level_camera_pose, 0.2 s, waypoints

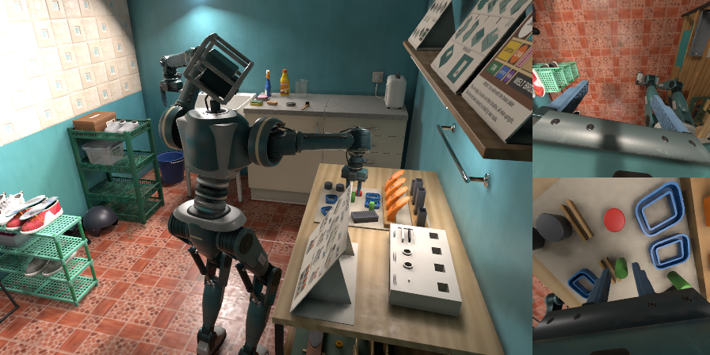R 384 811 1536, 0 100 1, 88 0 -48, 38. L -475 458 1847, 0 100 0, 87 0 -49, 110. Base. Camera 870, -1 43 90, 100 3 0
R596703634500600501588500452038 L381615712500600500587500451110 B500500500

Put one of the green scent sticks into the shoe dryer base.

R596702634500600501587500451000
